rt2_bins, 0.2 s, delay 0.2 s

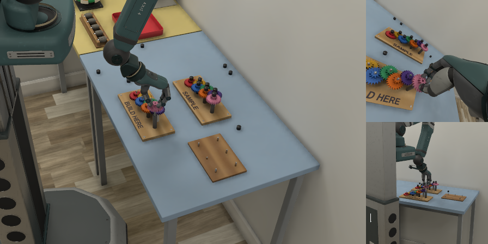R 382 23 121, 0 0 -100, 100 2 0, 12, tips 16 33 123, 24 63 126, 7 57 124. Base. Camera 280 -1133 1096, 12 73 -67, 99 -12 6

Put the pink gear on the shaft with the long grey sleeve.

0 128 127 121 128 128 128 255 128 128 128 128 128 128 128 128 128 128 128 128
